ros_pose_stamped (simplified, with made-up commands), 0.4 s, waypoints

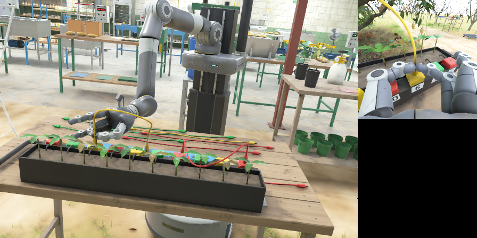R 857 -100 132, 97 -15 -20, -16 -99 0, 0, tips 0 -17 159, 30 98 175, 0 6 162, -30 98 175. Base. Camera 1640 534 572, -87 -36 -34, -41 91 9
pose: {position: {x: 0.8566, y: -0.0997, z: 0.1322}, orientation: {x: 0.774, y: -0.061, z: 0.629, w: 0.049}}
gripper: {position: 0.0000}
thumb: {thumb_x: 0.0000, thumb_y: -0.0168, thumb_z: 0.1587}
index: {index_x: 0.0303, index_y: 0.0981, index_z: 0.1749}
middle: {middle_x: 0.0000, middle_y: 0.0056, middle_z: 0.1616}
ring: {ring_x: -0.0303, ring_y: 0.0981, ring_z: 0.1748}
base: {forward: 0.0000, left: 0.0000, turn_left: 0.000}

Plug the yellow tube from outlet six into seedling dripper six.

pose: {position: {x: 0.8248, y: -0.0984, z: 0.1456}, orientation: {x: 0.778, y: -0.063, z: 0.623, w: 0.048}}
gripper: {position: 0.0265}
thumb: {thumb_x: 0.0000, thumb_y: -0.0264, thumb_z: 0.1581}
index: {index_x: 0.0303, index_y: 0.1214, index_z: 0.1605}
middle: {middle_x: 0.0000, middle_y: 0.0233, middle_z: 0.1597}
ring: {ring_x: -0.0303, ring_y: 0.1243, ring_z: 0.1577}
base: {forward: -0.0001, left: 0.0000, turn_left: 0.000}
